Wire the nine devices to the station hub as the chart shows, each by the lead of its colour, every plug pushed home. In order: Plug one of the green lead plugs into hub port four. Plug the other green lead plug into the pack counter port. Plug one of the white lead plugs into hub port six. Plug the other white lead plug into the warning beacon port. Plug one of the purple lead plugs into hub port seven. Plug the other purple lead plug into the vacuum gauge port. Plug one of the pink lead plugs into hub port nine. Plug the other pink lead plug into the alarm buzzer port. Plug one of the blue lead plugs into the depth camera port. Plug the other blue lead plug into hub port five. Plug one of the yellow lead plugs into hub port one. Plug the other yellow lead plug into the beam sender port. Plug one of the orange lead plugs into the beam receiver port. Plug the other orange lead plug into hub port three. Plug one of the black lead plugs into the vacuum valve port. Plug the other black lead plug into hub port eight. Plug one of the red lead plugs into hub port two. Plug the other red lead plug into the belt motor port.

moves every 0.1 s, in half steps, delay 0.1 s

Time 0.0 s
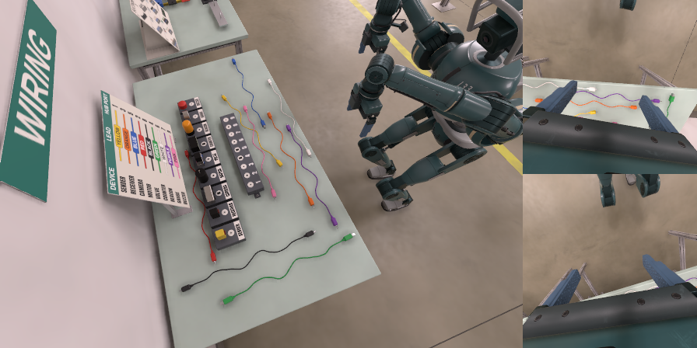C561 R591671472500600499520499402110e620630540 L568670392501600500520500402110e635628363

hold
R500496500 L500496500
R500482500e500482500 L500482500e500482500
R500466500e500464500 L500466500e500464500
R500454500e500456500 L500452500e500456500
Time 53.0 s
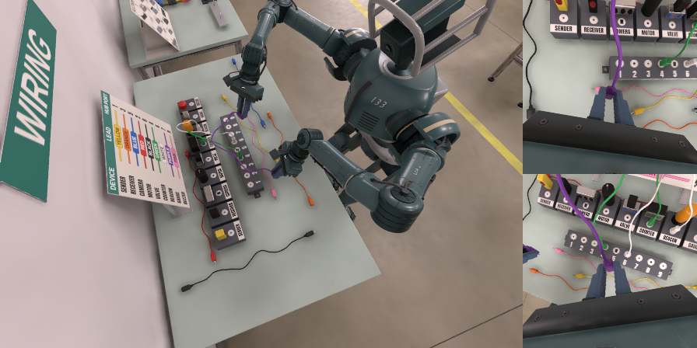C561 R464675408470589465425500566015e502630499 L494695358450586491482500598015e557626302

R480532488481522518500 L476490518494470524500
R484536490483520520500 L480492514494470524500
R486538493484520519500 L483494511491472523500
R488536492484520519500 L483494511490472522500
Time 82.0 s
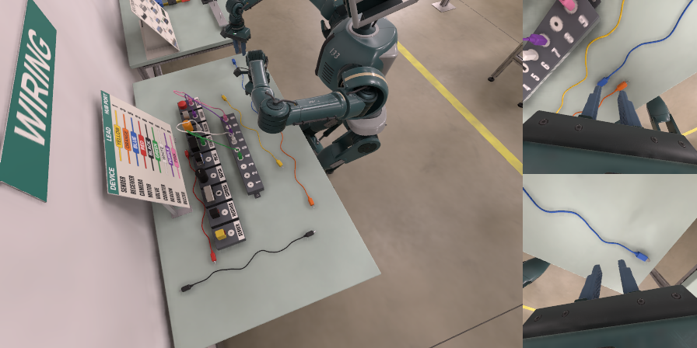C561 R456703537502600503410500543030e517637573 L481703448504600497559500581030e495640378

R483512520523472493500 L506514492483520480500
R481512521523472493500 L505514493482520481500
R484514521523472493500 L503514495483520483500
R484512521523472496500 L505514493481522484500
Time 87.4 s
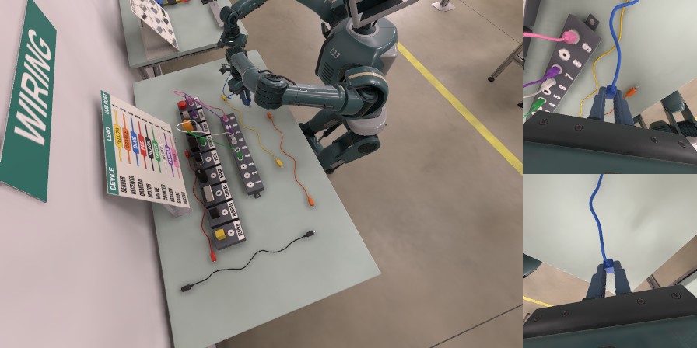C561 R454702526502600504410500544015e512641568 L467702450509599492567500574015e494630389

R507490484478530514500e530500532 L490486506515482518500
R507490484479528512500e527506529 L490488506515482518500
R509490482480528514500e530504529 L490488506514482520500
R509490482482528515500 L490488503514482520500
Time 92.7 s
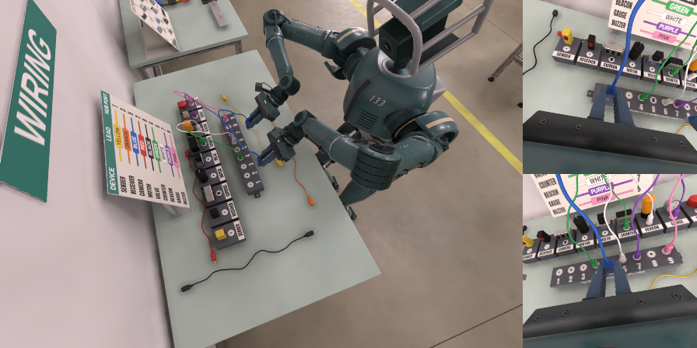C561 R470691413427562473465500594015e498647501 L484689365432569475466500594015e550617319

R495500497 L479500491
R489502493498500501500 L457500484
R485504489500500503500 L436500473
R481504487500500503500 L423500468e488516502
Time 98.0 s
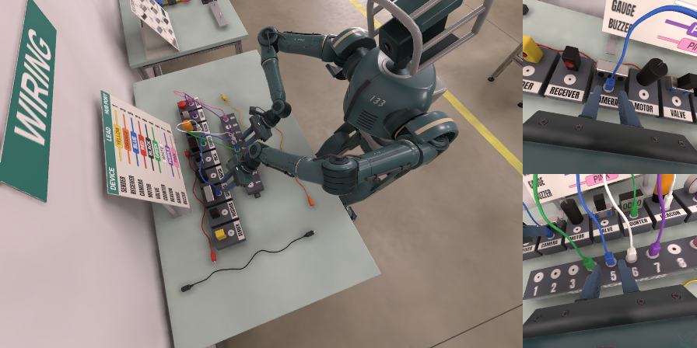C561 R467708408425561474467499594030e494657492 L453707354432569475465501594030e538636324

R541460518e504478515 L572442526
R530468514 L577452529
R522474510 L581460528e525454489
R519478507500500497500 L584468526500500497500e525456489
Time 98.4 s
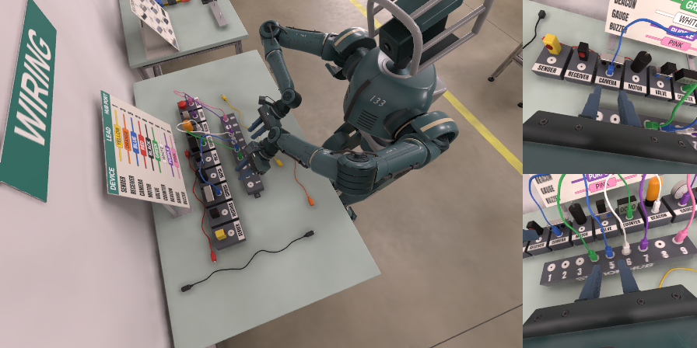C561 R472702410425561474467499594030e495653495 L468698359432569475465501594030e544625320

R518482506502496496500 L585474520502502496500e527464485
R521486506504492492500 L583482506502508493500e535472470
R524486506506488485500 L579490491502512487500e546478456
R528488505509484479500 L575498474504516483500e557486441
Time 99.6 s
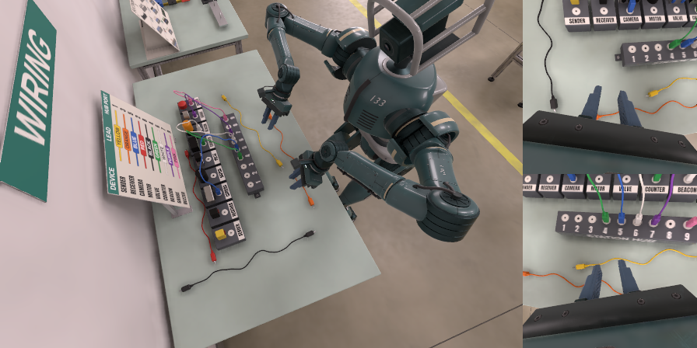C561 R489695413464588470436500577030e501642504 L514695346453588500499500600030e582619291

L507500496
hold
hold
hold
hold
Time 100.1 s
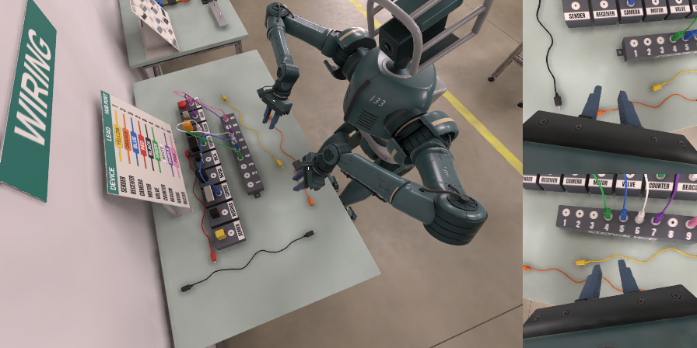C561 R489695414465589470435500576030e501642504 L514695345454589500500500600030e583620291

L499500498
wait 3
B500498495
B501492481
B501485463
B502480449
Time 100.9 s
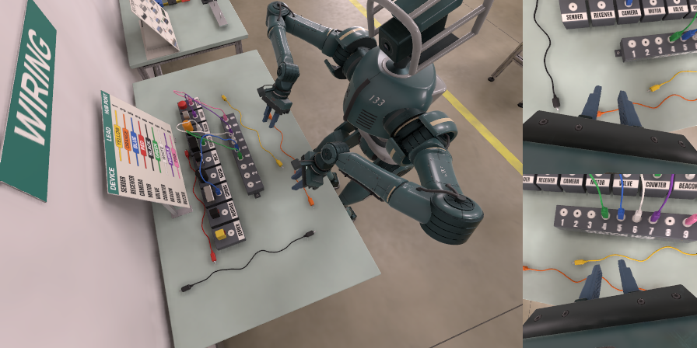C561 R489695419464589472438500579030e504642512 L511695350454589502504500600030e575620295

B502479444
B502481450
B501486464
B500493482
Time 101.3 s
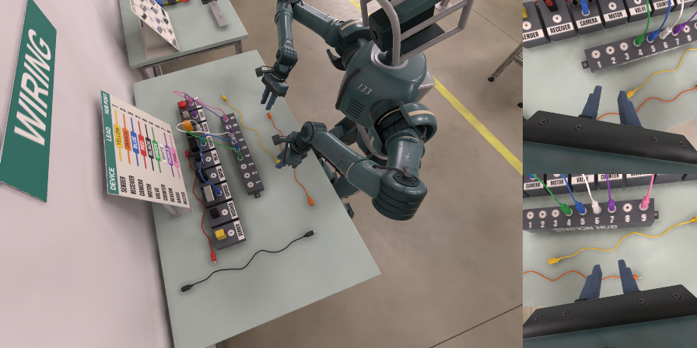C561 R487695445460589477451500587030e517642532 L498695373455589508519500598030e554620307

hold
hold
hold
hold
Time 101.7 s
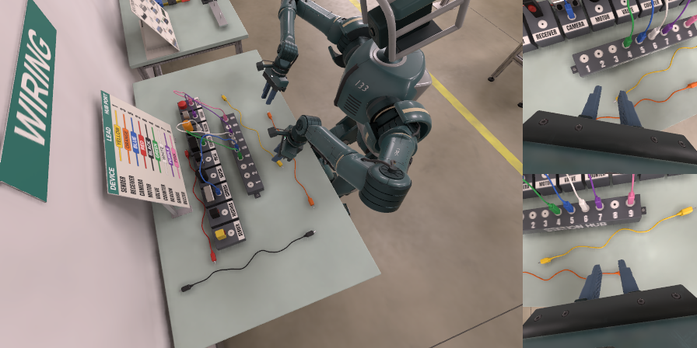C561 R487695447460589478453500588030e517642533 L498695375455589509521500598030e553620307

L500500500
hold
hold
R495500504502492496500 L501500502499502496500
R488498508505484490500 L501498502497506490500
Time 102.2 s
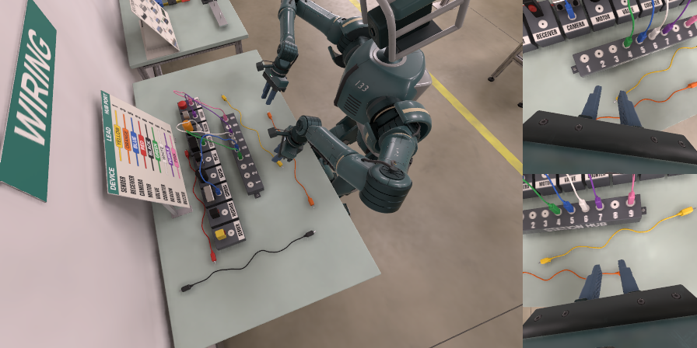C561 R487695448463590478449500586030e518642533 L498695375458590509522500598030e553620308

R480498514508478488500 L501498504496510485500
R479498515511472485500 L501498504494512481500
R477496517511470485500 L501498504495512478500
R476496515514468486500 L502498506493514480500
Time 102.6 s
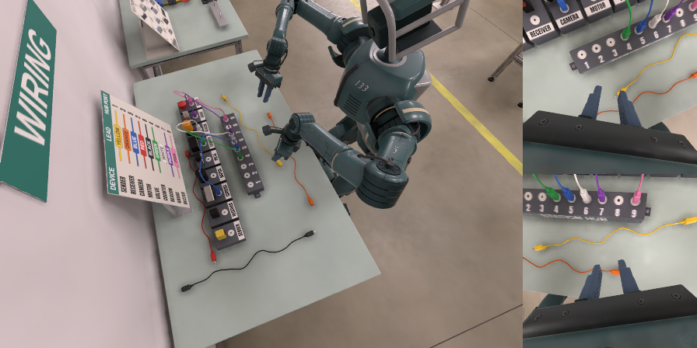C561 R483694451476595478435500576030e518642534 L498694376470595509530500595030e551618310

R476498515515468487500 L502498506493514480500
R476498515515468487500 L502498506493512480500
R477498517517468489500 L502498506493512480500
R477496517517468489500 L502498506490514479500
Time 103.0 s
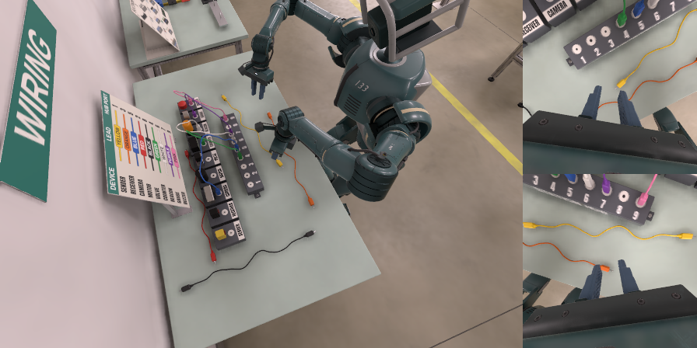C561 R478694454490598486418500557030e514641530 L498694377486599506539500592030e546618314

R477496517518468490500 L502498506489514481500
R477498517519468492500 L502498506489512481500
R477498517519468492500 L501498504492512481500
R476498515520470493503 L501498504490512482500
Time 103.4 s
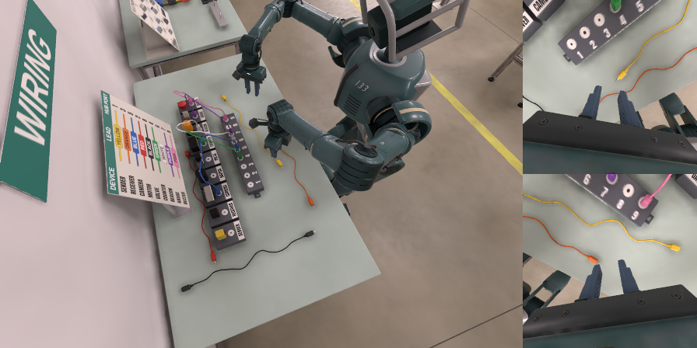C561 R473693458500600498407500536030e510640523 L499693378501600499548500587030e540617320

R476498515520470496500e483484467 L502498506489514481500
R477496517520468496500 L502498506487514482500
R477496517520468496500 L502498506487512482500
R477498517520468499500 L504498505487512482500
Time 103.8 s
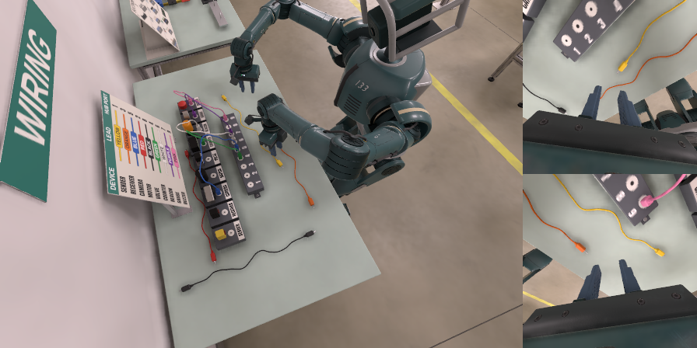C561 R468692461502599513401500513033e506637517 L499693380514598490557500582030e534617328

R476500518521468500500 L502500506489514483500
R474502519521468500500 L502504506487514485500
R468510521520468502500 L504512507486512483500
R461520528521470503500 L505522509486512483500
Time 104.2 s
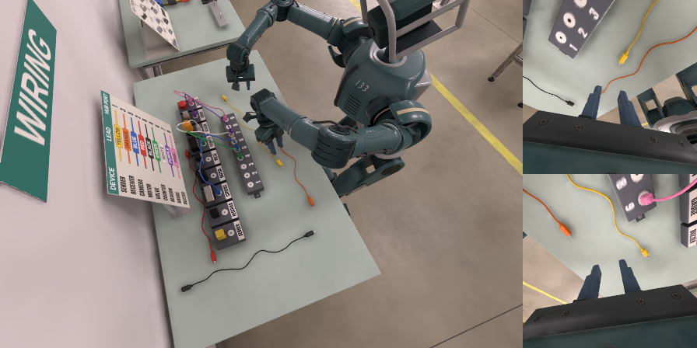C561 R462693465497596529401500488033e504636512 L500693381525594478565500576030e528619336

R456528532519470504500 L503530510484514484500
R453534534519468504500 L505536512484514484500e472518550
R450538537519468507500 L506538513484512484500
R450538537518468509500 L506538510486512486500
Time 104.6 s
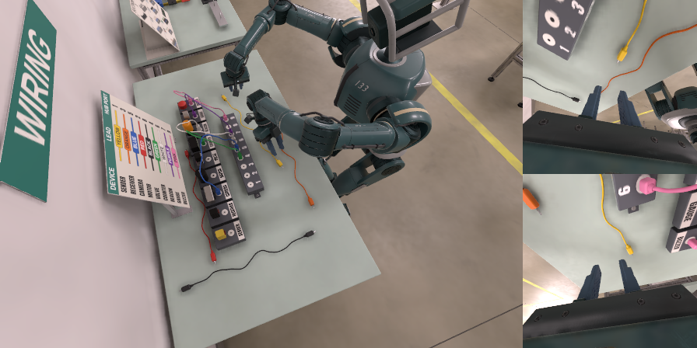C561 R452700473486590541406501466033e503639510 L501701383534587465572500569030e521623346

R449536535519468510500 L506538510484514487500
R449536535517468511500 L506538513484514487500
R452536536517468511500 L506538513483512486500
R454534536515470511500 L505536512484512487500
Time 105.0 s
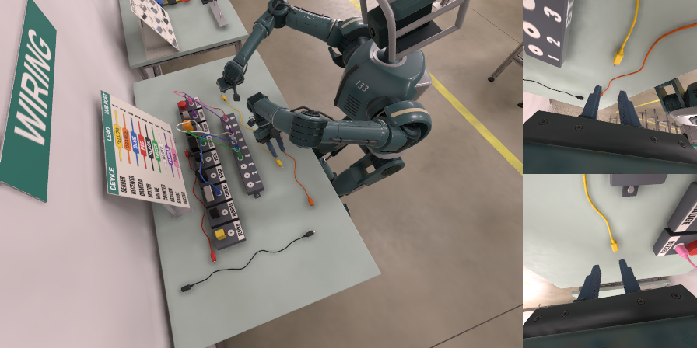C561 R439709482466581548419500442033e503642511 L502710386539577449579500561030e516631357

R461528528512474511500 L505530509487510490500
R471522522509480508500 L505522506489508493500
R483512511 L504512505
hold
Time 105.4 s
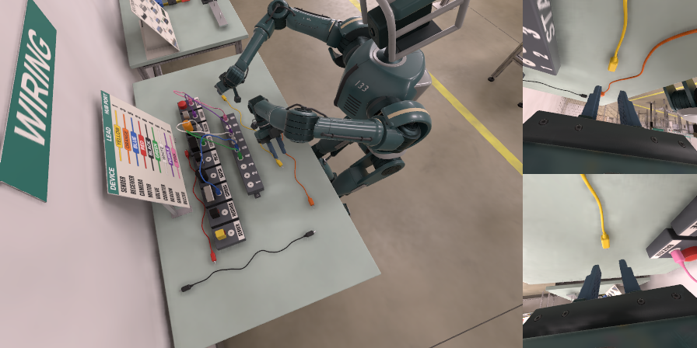C561 R434713486457577548426501433033e503645513 L503714388539572443582500557030e514636364

hold
R502500499
hold
hold
R501514502 L499516498
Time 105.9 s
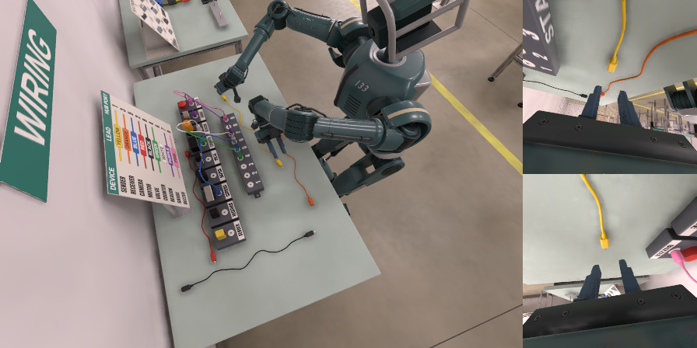C561 R434713486457577548426500433033e503645513 L503714388539572443582500557030e514636364

R501530502 L496530498
R500542503 L496540498
R500544503 L494544500
R503538503e495510491 L497540500
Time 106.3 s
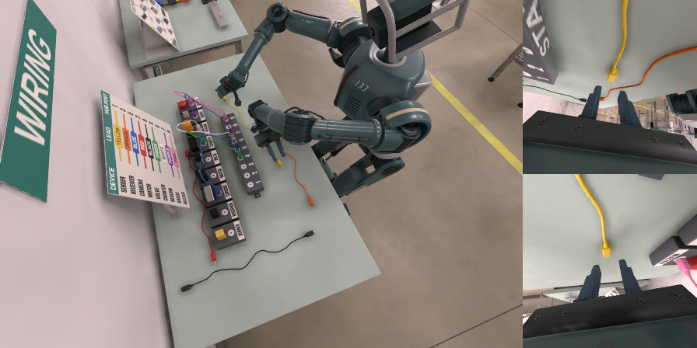C561 R434721487457577548426501433033e502649512 L502722387539572443582500557030e513641365

R501530502500500503500e495508491 L500530500
R500522500e499512498 L500522500
R502518499e500512500 L500516500
Re500504500 L500508500
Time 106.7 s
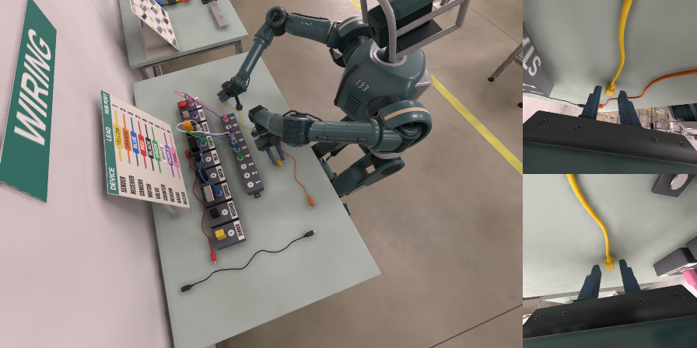C561 R435727487456576548426500433033e502651511 L502728387539572443582500557030e513645367

hold
hold
R500502500500500500467 L500502500500500500470
hold
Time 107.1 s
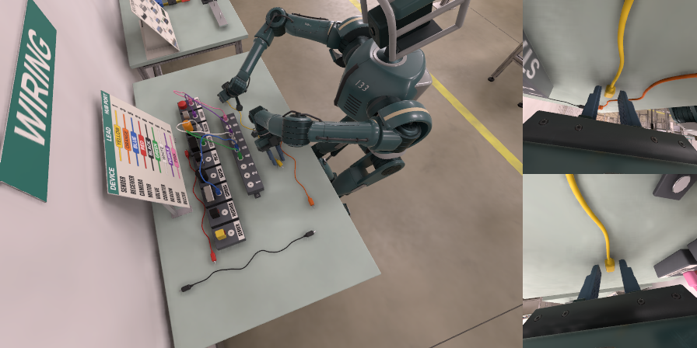C561 R435727487456576548426499433022e502651511 L502728387539572443582500557022e513645367

hold
hold
hold
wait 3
R502478499499502498500 L498476501
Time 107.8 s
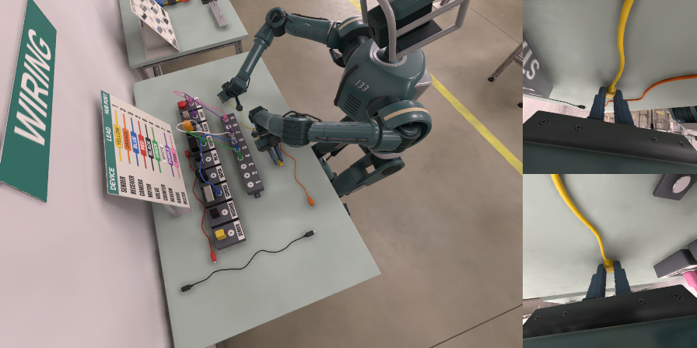C561 R435727487456576548426499433015e502651511 L502728387539572443582500557015e513645367

R506454495497504497500 L497452500503498500500
R517438486495512494500 L497438500507494505500
R526434478489520491500 L494434500512490508500
R532434470485526489500 L493434501515486511500e517442462
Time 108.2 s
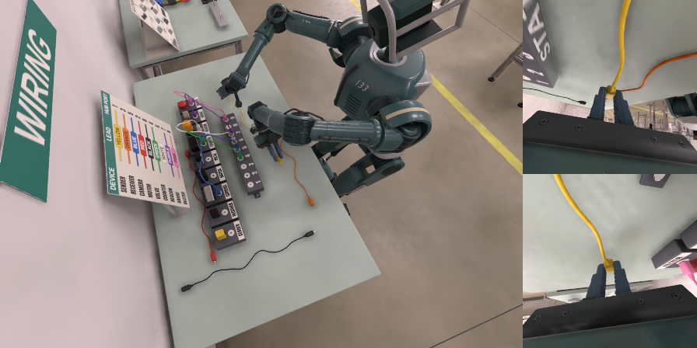C561 R437717484462579548422500438015e503645512 L502717387539575447581500559015e514636361

R537440466483530489500 L493438501516484513500
R540442464481532487500 L491438502517484514500
R539442462480532488500 L490438501517484514500
R539442462479530491500 L492440499516484516500
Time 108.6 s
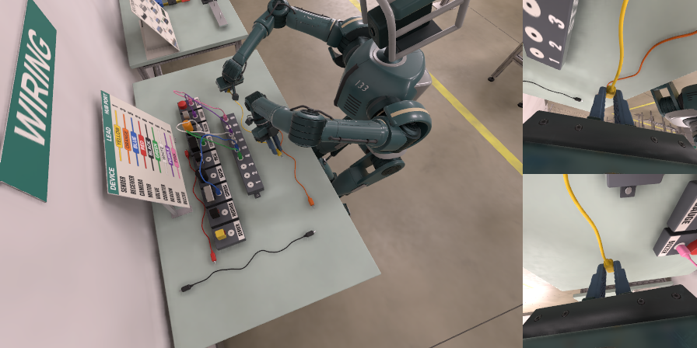C561 R445704477479588542410500456015e503640510 L500704388536585461573500568015e519625352

R541444462479530491500 L493440501516484516500
R541444465478532492500 L491442502516484516500
R540444464479532494500e508474504 L491442502514484517500
R540444464478532495500 L491440502514484517500
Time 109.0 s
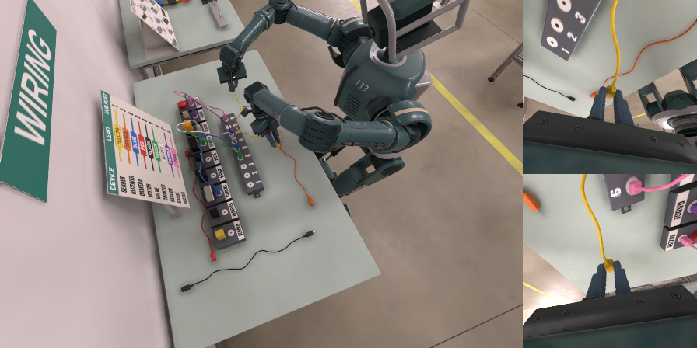C561 R454691469493595530402499479015e504635511 L498691388529593476564500577015e525617343

R540446464478530495500 L492442499514484517500
R534456466477530498500 L489454499513484518500
R527470470477532498500 L489468499513484518500
R518486475477532501500 L487484498511484517500e525486474
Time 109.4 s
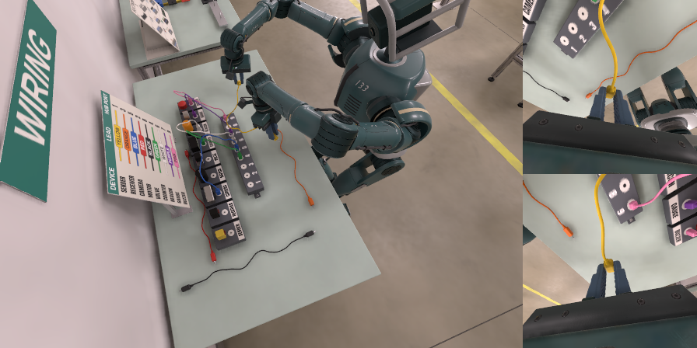C561 R462681461500599515400499502015e506632513 L496680388518598488555500584015e532613336

R510500478477532504500 L483498496511484519500e522490476
R506508479477530504500 L483506496511486519500
R506510479477530504500 L483508496510486521500
R505510478477530507500 L483508496510484521500
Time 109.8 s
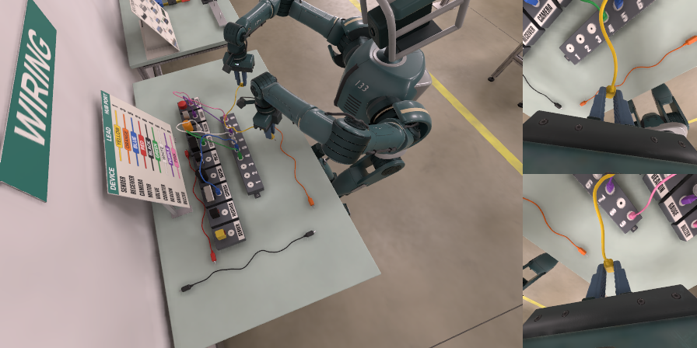C561 R464680456499600498403500525015e508635518 L493679387505600498545500589015e536611330

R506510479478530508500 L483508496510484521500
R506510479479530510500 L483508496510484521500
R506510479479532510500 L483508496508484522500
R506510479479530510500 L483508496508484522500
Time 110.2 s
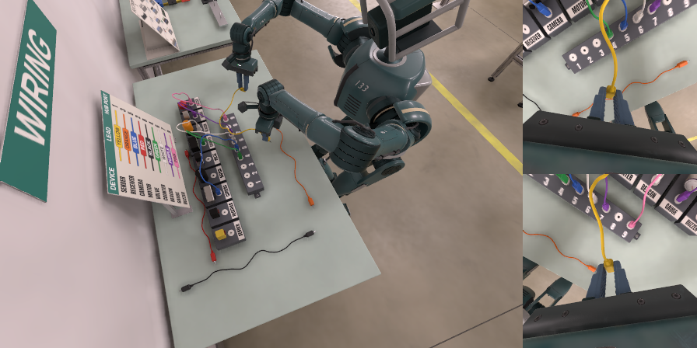C561 R465683451490598483412499547015e511638524 L489681386489599504533500594015e540611325

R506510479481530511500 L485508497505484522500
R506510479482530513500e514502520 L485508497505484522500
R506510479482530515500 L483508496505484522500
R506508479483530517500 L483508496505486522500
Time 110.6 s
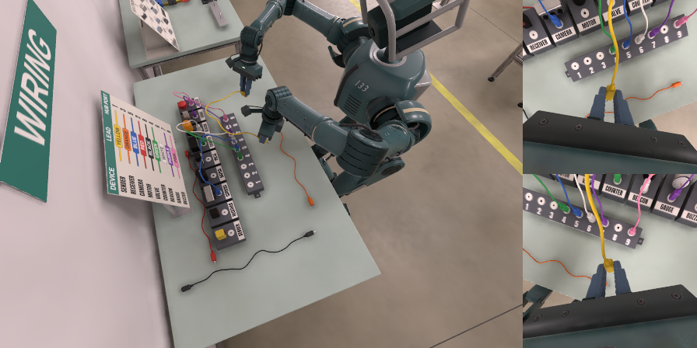C561 R467685446473592472427500568015e514639528 L485683385470595506520500598015e543610323

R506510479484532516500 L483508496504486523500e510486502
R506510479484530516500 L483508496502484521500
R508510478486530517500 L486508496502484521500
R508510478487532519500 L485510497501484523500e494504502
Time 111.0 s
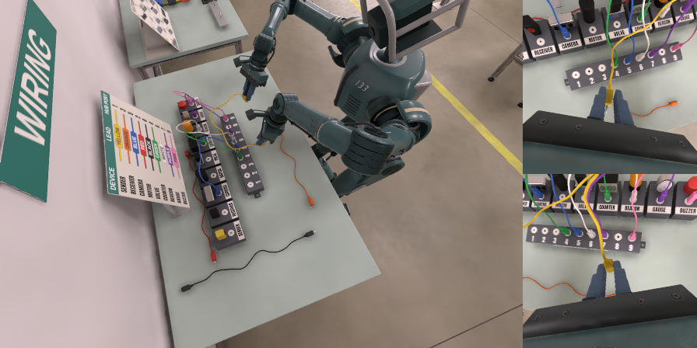C561 R468687442455584471445500583015e514640529 L482685384454589504508500600015e544608324

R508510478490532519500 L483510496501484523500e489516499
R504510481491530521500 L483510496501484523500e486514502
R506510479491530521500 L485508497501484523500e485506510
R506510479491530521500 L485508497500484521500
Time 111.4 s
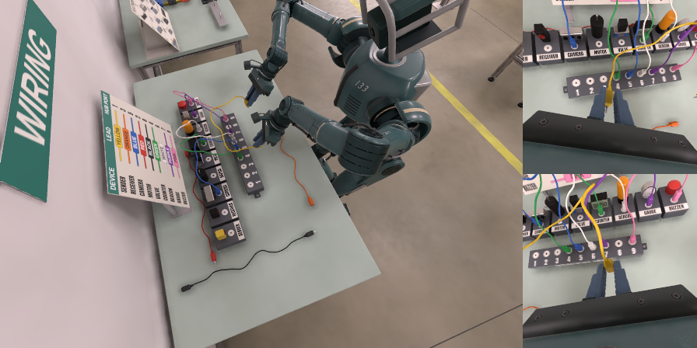C561 R469689437437574477466499594015e510642523 L478687384439579498496500600000e541610325

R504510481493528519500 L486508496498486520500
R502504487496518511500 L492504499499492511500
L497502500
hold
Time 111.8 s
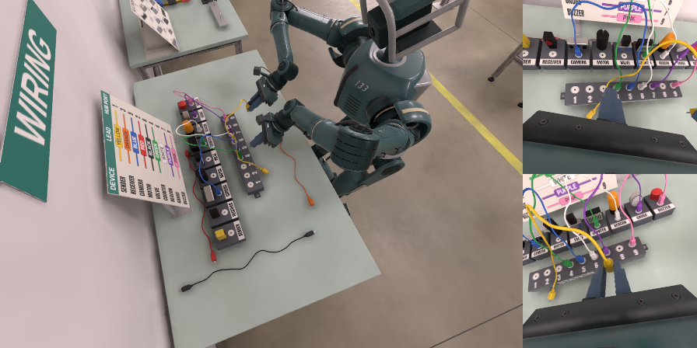C561 R470691434428567484479500598015e505643517 L476688383433574493489500599000e538611327

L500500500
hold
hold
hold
